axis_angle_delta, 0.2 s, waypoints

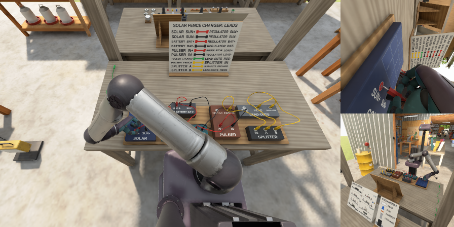R 297 319 914, -14 -78 -62, 99 -16 -2, 0, tips 17 36 106, 18 57 107, 7 45 63, -10 43 56, -22 41 51. Base. Head 0 62. Camera 6 156 1642, 47 0 -88, 0 -100 0

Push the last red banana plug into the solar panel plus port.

position: -0.1 0.1 -0.2; rotation: 0.64 0.73 0.24 0.1; gripper: 0.0; thumb: 0.4 2.1 -1.4; index: 0.5 -2.1 -1.6; middle: 0.0 0.0 0.0; ring: 0.0 -0.1 0.1; little: 0.0 0.0 0.0
base: 0.0 0.0 0.0
